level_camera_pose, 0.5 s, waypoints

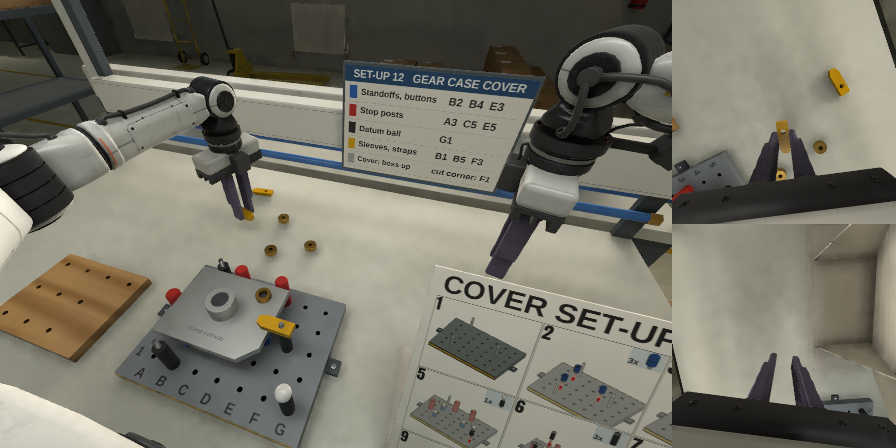R 242 331 286, 0 100 0, -51 0 -86, 27. L -217 439 531, 0 100 1, 59 -1 80, 19. Base. Camera 500, 0 67 74, 100 0 0
R560583321500600500449500414027 L446610383500600501559499580019 B500500500

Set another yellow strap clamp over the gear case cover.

L446596358500600500596500528000
